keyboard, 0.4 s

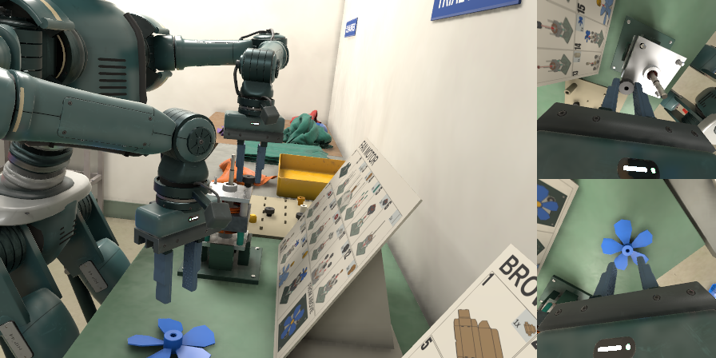R -90 324 579, 1 100 1, -60 1 -80, 36. L -12 245 892, 0 100 0, -99 0 -10, 25. Base. Camera 421, 3 27 96, 99 -11 0

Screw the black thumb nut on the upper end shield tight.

L> z10
